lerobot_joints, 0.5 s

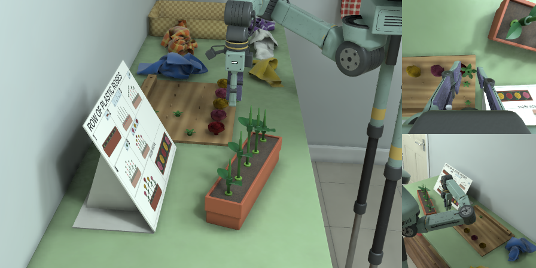R joints 42 104 -74 120 -70 97 85, 596 137 149, 0 0 -100, 7 100 0, 34. Torso joints 610. Base. Camera 602 1712 806, 5 -89 -44, -100 -7 3
{"j1.pos": 42.3, "j2.pos": 103.6, "j3.pos": -74.2, "j4.pos": 120.1, "j5.pos": -70.4, "j6.pos": 96.6, "j7.pos": 84.8, "grip.pos": 28, "t1.pos": 610.1, "forward.pos": 0.0, "left.pos": 0.0, "turn_left.pos": 0.0}

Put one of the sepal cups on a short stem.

{"j1.pos": 30.2, "j2.pos": 109.4, "j3.pos": -67.6, "j4.pos": 120.6, "j5.pos": -61.7, "j6.pos": 98.2, "j7.pos": 86.9, "grip.pos": 1, "t1.pos": 609.4, "forward.pos": -0.1, "left.pos": 0.0, "turn_left.pos": 0.0}
